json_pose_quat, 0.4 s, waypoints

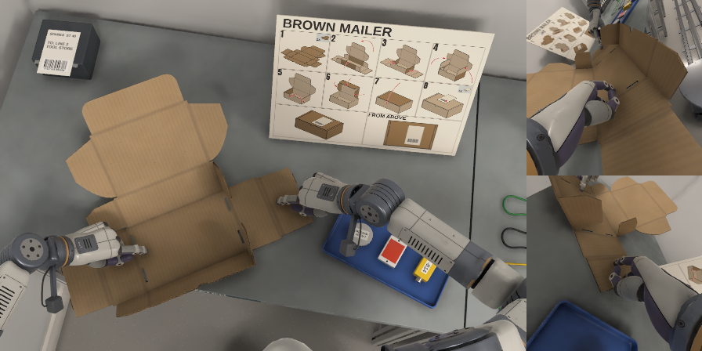R 451 -184 1, 9 9 -99, 66 74 13, 0, tips 32 78 94, 29 112 121, 5 40 64, -10 38 59, -22 37 55. L 470 241 4, 1 -13 -99, -9 99 -13, 0, tips 33 -78 95, 28 -106 122, 5 -40 64, -10 -37 59, -22 -37 55. Camera 129 4 1245, 32 -9 -94, -29 -96 -1
{"right": {"position": [0.451, -0.184, 0.001], "rotation": [0.024, 0.357, 0.932, 0.058], "gripper": 0.000, "thumb": [0.032, 0.078, 0.094], "index": [0.029, 0.112, 0.121], "middle": [0.005, 0.040, 0.064], "ring": [-0.010, 0.038, 0.059], "little": [-0.022, 0.037, 0.055]}, "left": {"position": [0.470, 0.241, 0.004], "rotation": [0.003, -0.048, 0.997, -0.065], "gripper": 0.000, "thumb": [0.033, -0.078, 0.095], "index": [0.028, -0.106, 0.122], "middle": [0.005, -0.040, 0.064], "ring": [-0.010, -0.037, 0.059], "little": [-0.022, -0.037, 0.055]}}

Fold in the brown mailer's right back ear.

{"right": {"position": [0.452, -0.186, 0.002], "rotation": [0.020, 0.360, 0.932, 0.047], "thumb": [0.033, 0.079, 0.094], "index": [0.025, 0.105, 0.123]}, "left": {"position": [0.467, 0.243, -0.004], "rotation": [0.001, -0.043, 0.998, -0.051], "index": [0.032, -0.102, 0.124], "little": [-0.021, -0.038, 0.055]}}
